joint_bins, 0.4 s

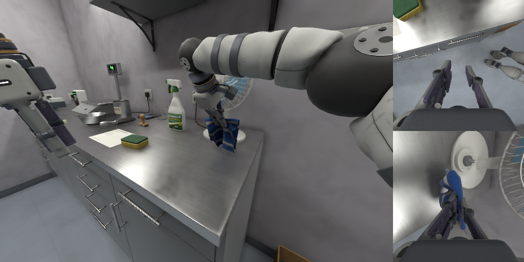R joints 155 7 58 52 -81 -97 -3, 582 -201 1036, 34 -49 -80, 46 -65 60, 5. L joints 157 40 82 80 -61 -101 -14, 456 199 1046, 17 -14 -98, -85 -52 -7, 31. Torso joints 364. Camera 164 -20 1160, 92 -20 -34, -21 -98 0

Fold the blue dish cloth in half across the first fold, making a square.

125 123 127 101 130 126 108 15 128 128 128 128 128 128 128 67 128
